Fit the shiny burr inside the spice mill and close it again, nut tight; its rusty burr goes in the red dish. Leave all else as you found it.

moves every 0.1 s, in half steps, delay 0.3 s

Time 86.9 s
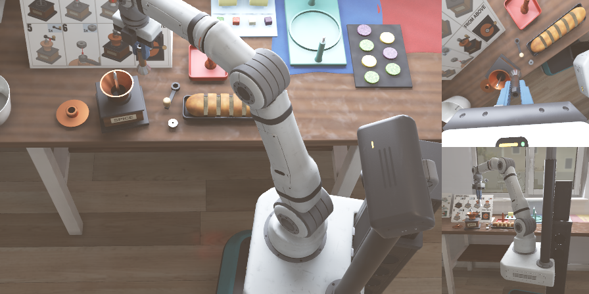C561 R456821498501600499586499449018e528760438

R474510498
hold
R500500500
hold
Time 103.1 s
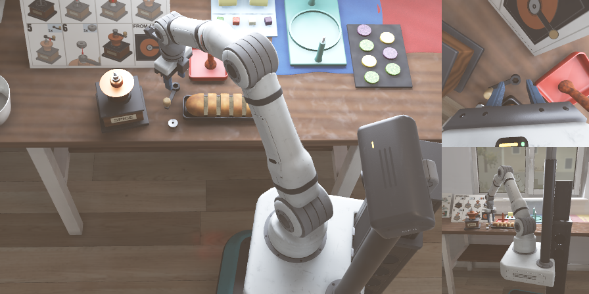C561 R476879519500600500559500581046e524770457

R500502500499394502500
R502502501500392500500
R500502500500392500500
R500502500500392500500
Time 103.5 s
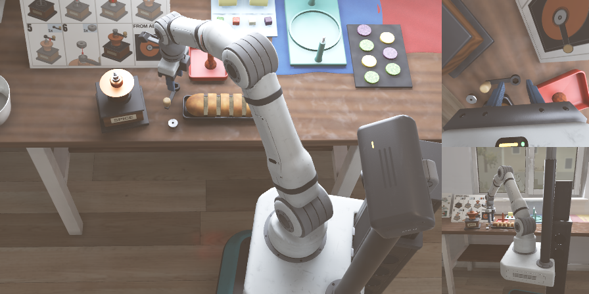C561 R476879519500600500525500597046e524770457

R500500500499392502500
R501500498499392502500
R500502500500392500500
R500502500500392500500
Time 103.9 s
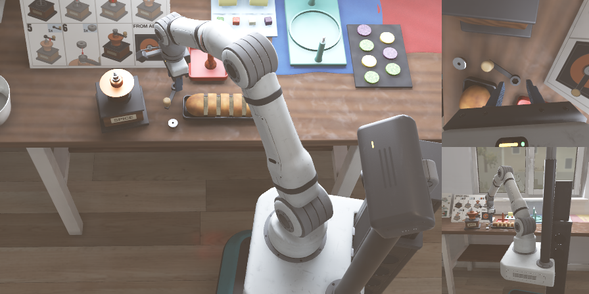C561 R476879519500600500450500587046e524771457

R500502500500392500500
R502502501500392500500
R502502501500392500500
R500502500500392500500
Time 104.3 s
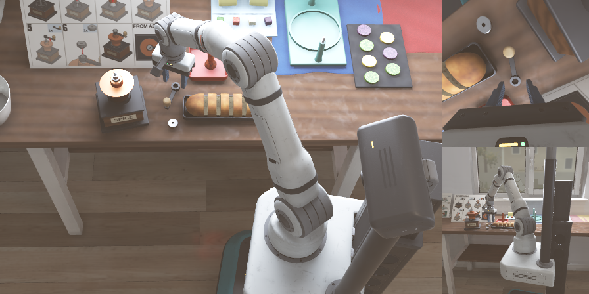C561 R476880519500600500404500528046e524771457

R500500500500392500500
R500502500500392500500
R500502500500392500500
R500502500500392500500
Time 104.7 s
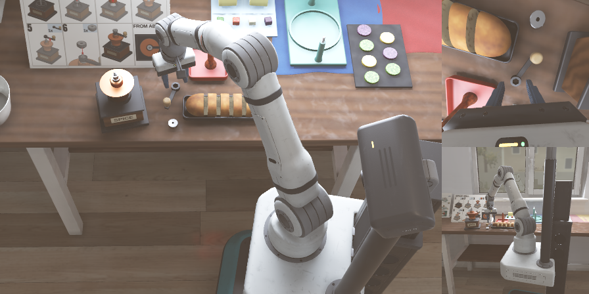C561 R477880519500600500412500453046e524771457

R500500500500392500500
R500502500500392500500
R500502500500392500500
R500502500500392500500
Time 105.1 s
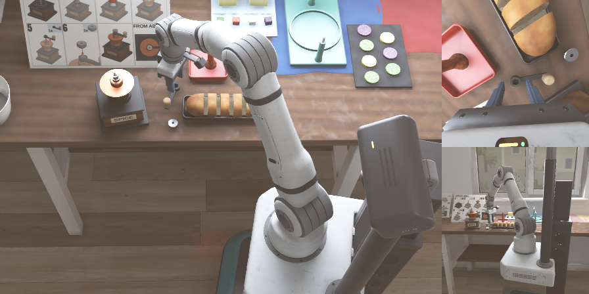C561 R477880519500600500469500405046e524771457

R500502500500392500500
R500502500500392500500
R500502500500392500500
R500504500500400500500
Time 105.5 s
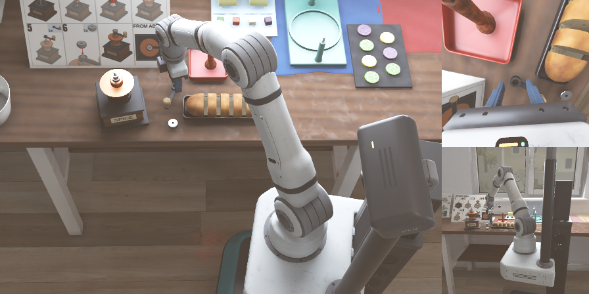C561 R477881519500600500544500410046e524771457

R500518500500430500500
R503530499500466500500
R503526499500488500500
R500510500500498500460
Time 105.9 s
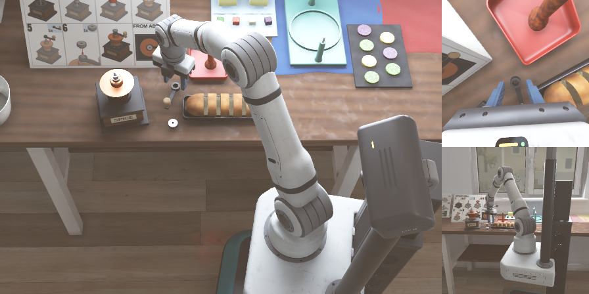C561 R476882519500600500592500462046e524771458

R500500500500500500460
R500500500500500500460
R500500500
R500498500500500500463
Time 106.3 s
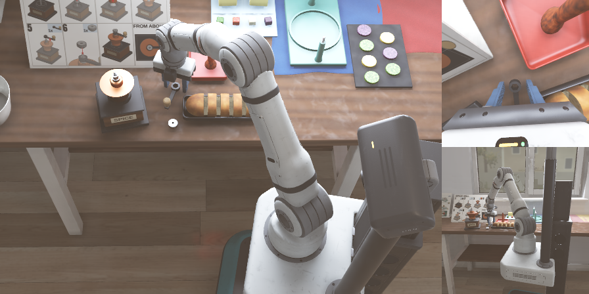C561 R477886519500600500596500470046e523773459

hold
hold
R500500500
hold
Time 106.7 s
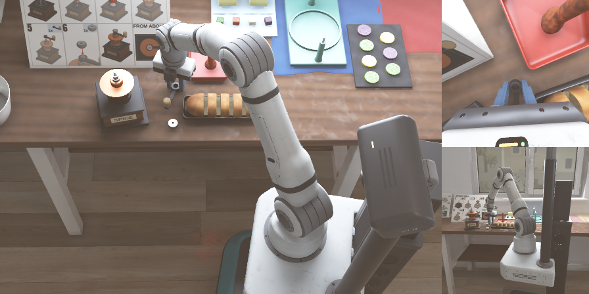C561 R477886519500600500596500471026e522773459

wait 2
R500478500
R500460500
R500454500
R500464500
R500478500
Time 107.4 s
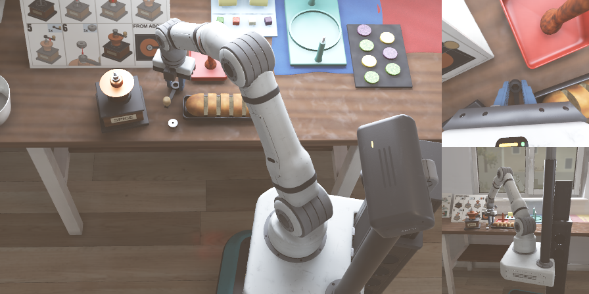C561 R477883519500600500596500471026e523772459

hold
hold
hold
hold
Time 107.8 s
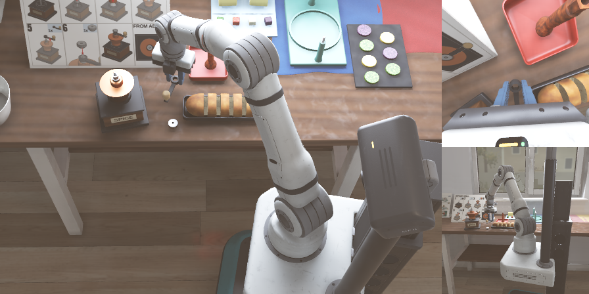C561 R477877519500600500596500471026e525770456

R498482499500536500500
R498464499503574499500
R495456497504598497500
R493460496502604496500
R491464496502608496500
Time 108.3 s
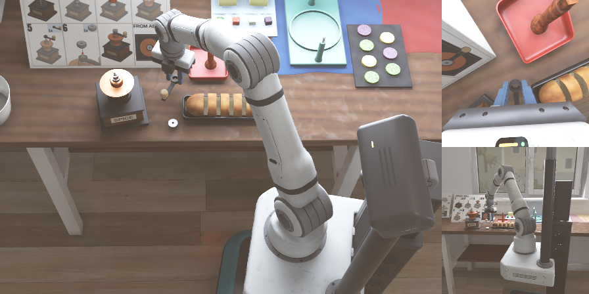C561 R476875519500600500589500455026e525769456

R490462493502610496500
R489462490500612496500
R487466491500612496500
R486466489498612495500
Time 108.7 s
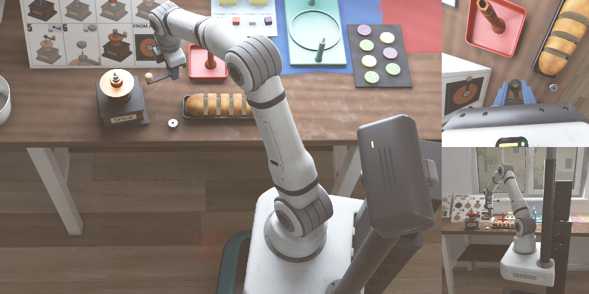C561 R475867518503600501536500407026e526767453

R484466488498610495500
R482468487497610496500
R479468488497612496500
R478468487496612498500
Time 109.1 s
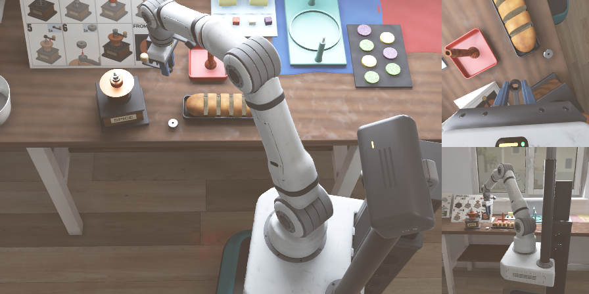C561 R472860516506600497458500409026e525767452

R478470485496610498500
R478470485496610498500
R476470486496612500500
R473472487495612502500
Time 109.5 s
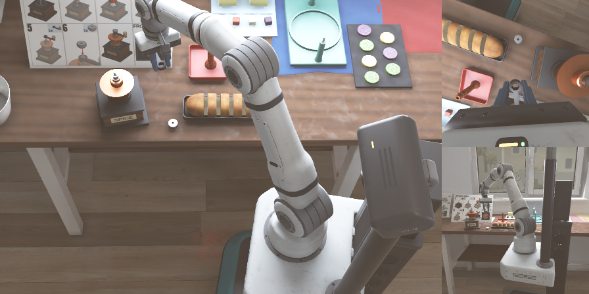C561 R468853513503600491406500466026e524767451

R473472487496610503500
R472472489497610501500
R470472488498610504500
R463470484498600504500
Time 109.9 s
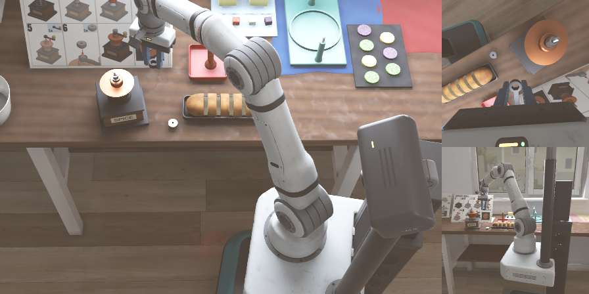C561 R463847510495599488410500543026e525766450

R456462476498584504500
R437456465499552502500
R421460457
R428488460
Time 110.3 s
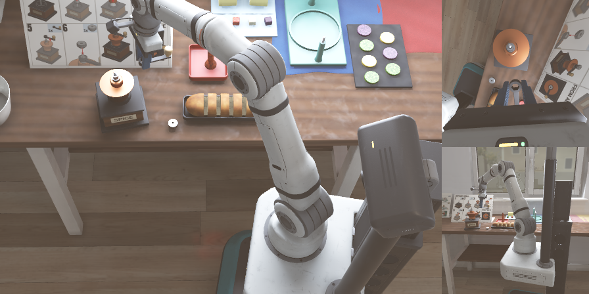C561 R456841507486599494462500592026e527764446

R448520470
R474534485
R492532494
R501520498
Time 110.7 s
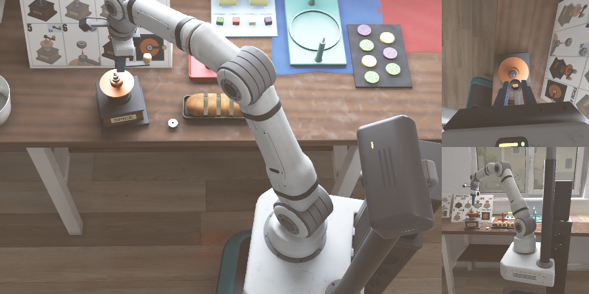C561 R442836499485599496476500597026e522764442

hold
hold
hold
hold
